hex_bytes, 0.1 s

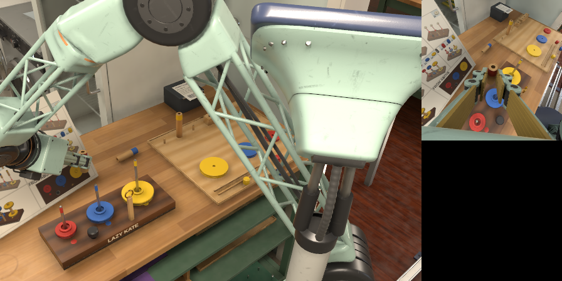R -311 779 894, 25 70 67, 95 -3 -32, 20. Base. Camera 1012, 2 62 79, 100 -4 0

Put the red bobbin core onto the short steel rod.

7257D37537F987D82CFFF800800800
